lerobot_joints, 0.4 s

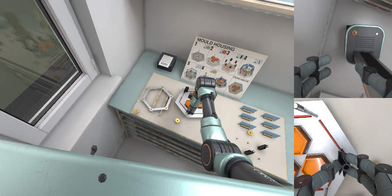R joints 23 -5 65 -4 -91 -156, 526 -193 74, -5 1 -100, -93 37 5, 5, tips 0 -10 146, 12 12 147, -12 12 146. L joints -55 1 136 1 -81 91, 131 241 106, 0 0 -100, 0 -100 0, 38, tips 0 28 146, 12 -27 147, -12 -27 147. Torso joints 930. Base. Camera 118 11 826, 51 8 -86, 15 -99 0
{"right_j1.pos": 23.0, "right_j2.pos": -5.1, "right_j3.pos": 65.4, "right_j4.pos": -4.2, "right_j5.pos": -91.2, "right_j6.pos": -156.3, "right_grip.pos": 4, "right_thumb_x.pos": 0.0, "right_thumb_y.pos": -10.4, "right_thumb_z.pos": 145.6, "right_index_x.pos": 11.5, "right_index_y.pos": 11.7, "right_index_z.pos": 146.6, "right_middle_x.pos": -11.5, "right_middle_y.pos": 12.0, "right_middle_z.pos": 146.2, "left_j1.pos": -55.2, "left_j2.pos": 1.2, "left_j3.pos": 135.8, "left_j4.pos": 0.6, "left_j5.pos": -80.7, "left_j6.pos": 90.9, "left_grip.pos": 30, "left_thumb_x.pos": 0.0, "left_thumb_y.pos": 28.4, "left_thumb_z.pos": 145.7, "left_index_x.pos": 11.5, "left_index_y.pos": -27.0, "left_index_z.pos": 146.6, "left_middle_x.pos": -11.5, "left_middle_y.pos": -27.0, "left_middle_z.pos": 146.6, "t1.pos": 929.9, "forward.pos": 0.0, "left.pos": 0.0, "turn_left.pos": 0.0}

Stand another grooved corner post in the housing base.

{"right_j1.pos": 23.0, "right_j2.pos": -5.1, "right_j3.pos": 65.3, "right_j4.pos": -4.2, "right_j5.pos": -91.1, "right_j6.pos": -156.3, "right_grip.pos": 20, "right_thumb_x.pos": 0.0, "right_thumb_y.pos": -20.1, "right_thumb_z.pos": 145.5, "right_index_x.pos": 11.5, "right_index_y.pos": 22.1, "right_index_z.pos": 146.4, "right_middle_x.pos": -11.5, "right_middle_y.pos": 23.5, "right_middle_z.pos": 146.1, "left_j1.pos": -55.2, "left_j2.pos": 1.2, "left_j3.pos": 135.8, "left_j4.pos": 0.6, "left_j5.pos": -80.7, "left_j6.pos": 90.9, "left_grip.pos": 30, "left_thumb_x.pos": 0.0, "left_thumb_y.pos": 28.2, "left_thumb_z.pos": 145.6, "left_index_x.pos": 11.5, "left_index_y.pos": -26.8, "left_index_z.pos": 147.0, "left_middle_x.pos": -11.5, "left_middle_y.pos": -26.8, "left_middle_z.pos": 147.0, "t1.pos": 929.9, "forward.pos": -0.1, "left.pos": 0.1, "turn_left.pos": 0.0}
